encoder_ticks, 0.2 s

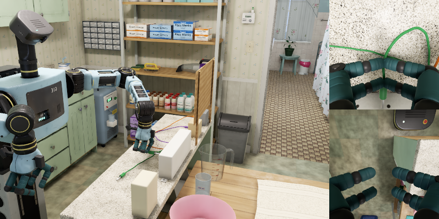R joints 114 94 -101 133 -82 100 129, 327 -342 1052, 0 0 -100, -1 100 0, 22, tips 19 -20 109, 19 19 109, -19 19 109, -19 -19 109. L joints 84 62 -99 114 -96 80 141, 410 247 907, -6 0 -100, 2 100 0, 0, tips 19 5 109, 19 -6 108, -19 -6 108, -19 6 108. Torso joints 728. Base. Camera 925 -919 1563, -32 89 -33, 94 34 1
3348,3123,894,3567,1109,3191,3520,22,19,-20,109,19,19,109,-19,19,109,-19,-19,109,3002,2758,920,3345,957,2957,3655,0,19,5,109,19,-6,108,-19,-6,108,-19,6,108,728,0,0,2048

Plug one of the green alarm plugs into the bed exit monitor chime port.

3349,3122,896,3566,1112,3193,3520,23,19,-20,109,19,19,109,-19,20,109,-19,-19,110,2995,2749,900,3301,953,2929,3656,0,19,-9,96,19,13,89,-19,12,89,-19,-12,90,726,0,0,2048
